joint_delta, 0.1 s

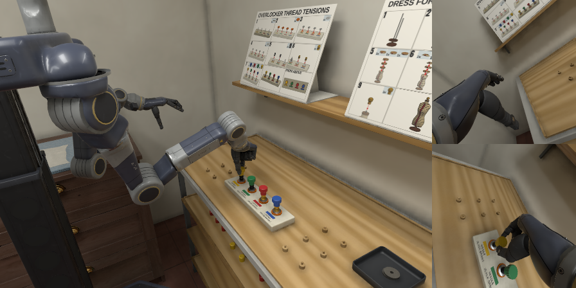R joints -43 30 43 87 5 -82 -43, 522 -38 89, -1 0 -100, 74 68 0, 12, tips 14 28 124, 15 65 125, 7 45 62, -10 42 56, -22 42 51. L joints 22 -7 30 127 52 -72 -43, 399 352 201, 50 -1 -87, -87 0 -50, 96, tips 15 12 123, 21 -106 124, 4 -106 125, -13 -107 122, -28 -104 102. Torso joints 588. Base. Camera 93 -819 589, 36 84 -41, 90 -43 -8

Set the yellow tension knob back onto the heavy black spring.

R384474531543316583815488t502516495i503483494m500500501r499500501l501500501 L500502500501499498502500 T499 B500500500
